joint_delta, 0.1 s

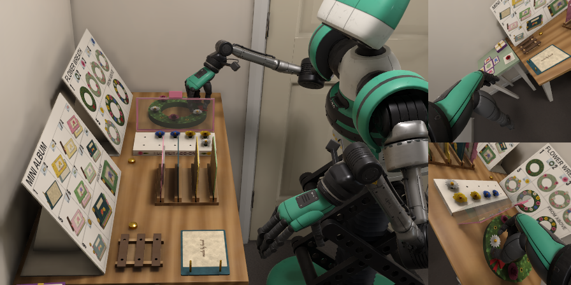R joints 0 48 22 109 68 -75 -24, 461 -409 54, 1 1 -100, 91 42 1, 23, tips 15 20 124, 15 71 126, 7 45 63, -10 42 56, -22 42 51. L joints 3 43 53 126 63 -107 -4, 360 473 206, 0 0 -100, -100 0 0, 96, tips 15 12 123, 21 -106 124, 4 -106 125, -13 -107 122, -28 -104 102. Torso joints 209. Base. Camera 630 1263 924, -12 -85 -52, -99 12 3

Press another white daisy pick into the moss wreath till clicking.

R466493542519512487490504t500498500i500504500m499499508r500497504l500499503 B500500500
